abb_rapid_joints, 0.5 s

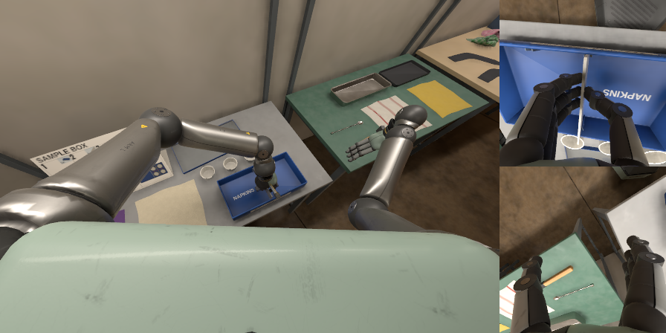R joints 24 14 27 81 1 -108 -121, 537 -511 182, 0 0 -100, 0 100 0, 126, tips 0 -75 145, 23 74 147, 0 74 147, -23 74 147. L joints 69 4 -110 88 -60 -22 108, 411 -68 84, 6 -12 -99, -45 88 -13, 0, tips 0 9 144, 23 -7 146, 0 -7 146, -23 -6 146. Torso joints 916. Base. Camera 120 -1 824, 47 2 -88, 3 -100 0
T_ROB_R: MoveAbsJ [23.8,13.6,27.3,80.8,1.0,-107.9,-121.2], vmax, fine, tool0;
T_ROB_R: g_MoveTo 126.1;
T_ROB_R: Set_thumb [0.0,-75.3,145.1];
T_ROB_R: Set_index [23.0,73.6,146.7];
T_ROB_R: Set_middle [0.0,73.6,146.7];
T_ROB_R: Set_ring [-23.0,73.6,146.7];
T_ROB_L: MoveAbsJ [69.4,4.4,-109.6,87.7,-60.3,-22.2,107.5], vmax, fine, tool0;
T_ROB_L: g_MoveTo 0.0;
T_ROB_L: Set_thumb [0.0,8.6,143.9];
T_ROB_L: Set_index [23.0,-6.7,145.9];
T_ROB_L: Set_middle [0.0,-6.6,145.9];
T_ROB_L: Set_ring [-23.0,-6.5,145.9];
Set_torso [915.9];
Set_base [0.0,0.0,0.0];

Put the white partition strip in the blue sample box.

T_ROB_L: MoveAbsJ [66.1,3.6,-111.4,83.0,-56.4,-23.1,103.5], vmax, fine, tool0;
T_ROB_L: Set_thumb [0.0,-20.4,125.9];
T_ROB_L: Set_index [23.0,8.7,137.8];
T_ROB_L: Set_middle [0.0,10.3,137.1];
T_ROB_L: Set_ring [-23.0,11.3,136.1];
